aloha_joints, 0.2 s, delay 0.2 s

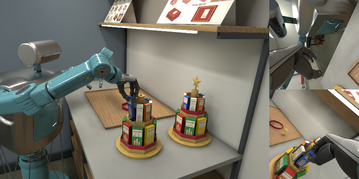R joints 122 16 -71 45 110 -70 -28, 693 -58 269, 14 26 -96, 48 83 29, 9, tips 15 32 125, 22 56 126, 4 56 125. L joints 144 61 -99 119 150 -60 -94, 415 118 228, 46 -45 -77, 71 71 0, 42, tips 15 -18 124, 21 -76 126, 4 -75 125. Torso joints 162. Base. Camera 964 -795 568, -31 90 -32, 94 33 3
[2.522, 1.067, -1.722, 2.079, 2.617, -1.053, -1.638, 0.44, 0.015, -0.018, 0.124, 0.021, -0.076, 0.126, 0.004, -0.075, 0.125, 2.121, 0.288, -1.231, 0.787, 1.919, -1.220, -0.492, 0.10, 0.015, 0.032, 0.125, 0.022, 0.056, 0.126, 0.004, 0.056, 0.125, 0.162, 0.000, 0.000, 0.000]

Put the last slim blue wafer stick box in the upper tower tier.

[2.521, 1.068, -1.722, 2.079, 2.617, -1.054, -1.638, 0.44, 0.015, -0.018, 0.124, 0.021, -0.076, 0.126, 0.004, -0.075, 0.126, 2.113, 0.254, -1.234, 0.744, 1.913, -1.232, -0.520, 0.00, 0.016, 0.045, 0.121, 0.021, 0.049, 0.123, 0.005, 0.052, 0.123, 0.162, 0.000, 0.000, 0.000]
